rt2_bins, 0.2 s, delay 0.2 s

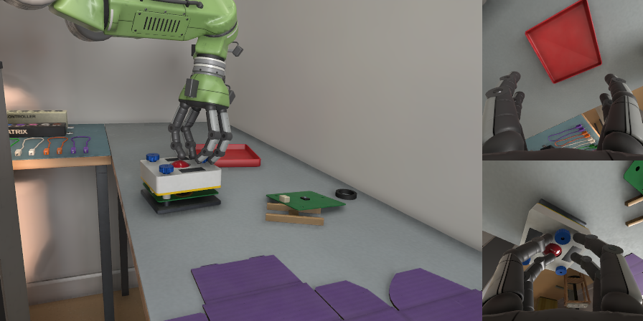R 389 113 92, -6 -20 -98, 95 -30 0, 30, tips 19 -22 147, 18 24 147, -18 21 147, -18 -21 146. L 298 445 170, 0 0 -100, 0 -100 0, 126, tips 18 74 147, 18 -74 147, -18 -74 147, -18 74 147. Base. Camera 632 -545 270, -22 94 -26, 97 24 4

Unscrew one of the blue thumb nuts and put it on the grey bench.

0 125 133 128 128 128 38 200 128 128 128 128 128 128 128 128 128 128 128 128 128 128 128 128 128 128 0 128 128 128 128 128 128 128 128 128 128 128 128 128 128 128
